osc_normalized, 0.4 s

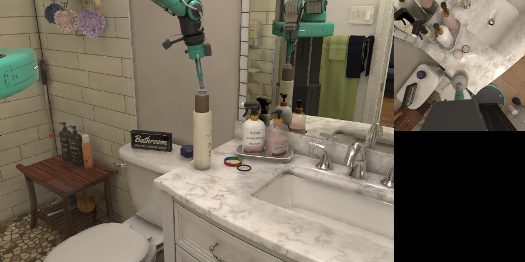R 597 343 266, 16 7 -99, 0 -100 -7, 0. Camera 453 -820 547, 10 94 -33, 99 -11 -1

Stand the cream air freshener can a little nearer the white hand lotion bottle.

[0.007, 0.005, 0.001, -0.018, 0.005, 0.002, -1.00]
